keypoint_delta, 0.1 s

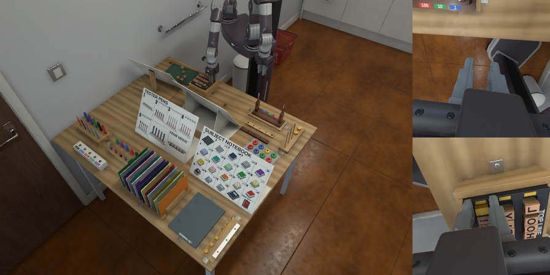R 3 1337 1625, 0 100 -1, -63 0 -78, 24. L 306 1151 1466, 1 100 0, -70 1 72, 23. Base. Camera 1420, -2 77 64, 100 3 0

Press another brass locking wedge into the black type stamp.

R501488499500500501500500501 L500500500 B500500500
